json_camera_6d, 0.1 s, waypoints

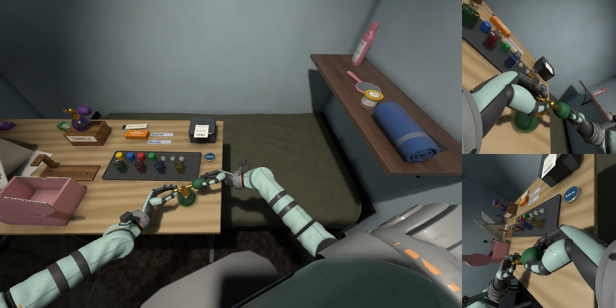R -101 96 642, -92 26 -31, -37 -22 90, 28, tips 14 16 104, 17 57 105, 4 58 105. L -188 123 614, 92 -31 26, 39 53 -75, 5, tips 13 -29 104, 20 -46 105, 5 -47 105. Base. Head -24 48. Camera 652, 2 -63 -77
{"right": {"position": [-0.101, 0.096, 0.642], "rotation": [-0.166, -0.940, -0.297, -0.367, -0.221, 0.903], "gripper": 0.028, "thumb": [0.014, 0.016, 0.104], "index": [0.017, 0.057, 0.105], "middle": [0.004, 0.058, 0.105]}, "left": {"position": [-0.188, 0.123, 0.614], "rotation": [-0.094, -0.787, -0.610, 0.390, 0.535, -0.750], "gripper": 0.005, "thumb": [0.013, -0.029, 0.104], "index": [0.020, -0.046, 0.105], "middle": [0.005, -0.047, 0.105]}, "base": [0.000, 0.000, 0.000], "head": [-0.421, 0.837]}

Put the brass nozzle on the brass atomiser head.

{"right": {"position": [-0.101, 0.096, 0.641], "rotation": [-0.174, -0.939, -0.297, -0.363, -0.219, 0.906], "gripper": 0.014, "thumb": [0.016, 0.044, 0.096], "index": [0.017, 0.038, 0.099], "middle": [0.004, 0.049, 0.101]}, "left": {"position": [-0.189, 0.123, 0.614], "rotation": [-0.091, -0.790, -0.606, 0.392, 0.531, -0.751], "gripper": 0.004, "thumb": [0.013, -0.028, 0.104], "index": [0.020, -0.047, 0.105], "middle": [0.005, -0.048, 0.105]}, "base": [-0.001, -0.001, -0.001], "head": [-0.418, 0.836]}
